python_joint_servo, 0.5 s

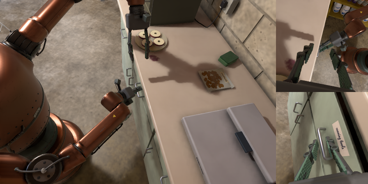R joints 84 -3 -71 56 -105 32 -70, 528 450 768, 16 78 -60, 56 43 71, 28. L joints -30 100 61 108 123 -81 -31, 512 480 1022, 30 -39 -87, -80 -60 0, 59. Torso joints 251. Camera 713 -63 1586, -18 52 -84, 91 41 6
right.servo_j([1.467, -0.053, -1.233, 0.983, -1.835, 0.565, -1.222])
right.gripper.move(0.028)
left.servo_j([-0.530, 1.738, 1.065, 1.886, 2.151, -1.413, -0.542])
left.gripper.move(0.059)
torso.move(0.251)

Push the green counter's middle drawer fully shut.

right.servo_j([1.496, 0.125, -1.234, 1.264, -1.909, 0.630, -1.039])
right.gripper.move(0.060)
